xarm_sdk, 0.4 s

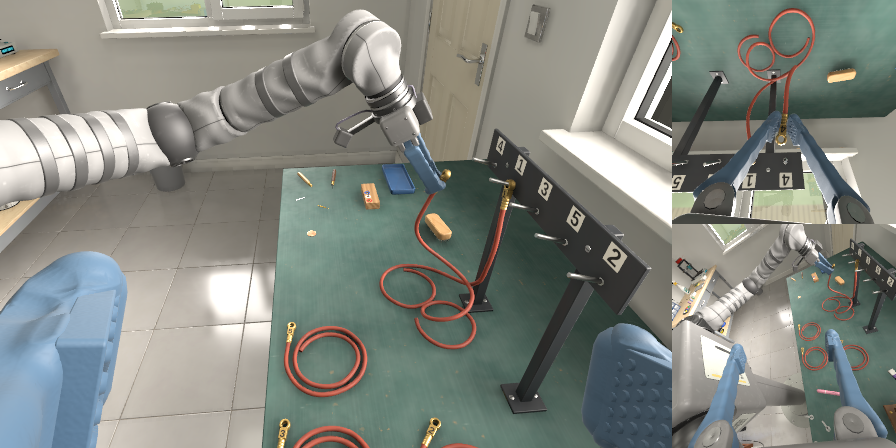R 288 -202 1293, 29 80 -53, 83 -49 -28, 124. L 713 133 1046, 44 -26 -86, 64 76 10, 10. Camera 247 -234 1373, 46 66 -59, 81 -58 -1
right.set_servo_cartesian([287.7, -202.1, 1292.8, -151.7, -53.1, 36.3])
right.set_gripper_position(850)
left.set_servo_cartesian([712.9, 132.9, 1045.6, 173.2, 30.0, 136.2])
left.set_gripper_position(68)

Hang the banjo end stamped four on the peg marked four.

right.set_servo_cartesian([287.8, -202.3, 1292.7, -151.7, -53.1, 36.3])
left.set_servo_cartesian([738.7, 119.1, 1075.1, 178.2, 31.1, 147.2])
left.set_gripper_position(0)
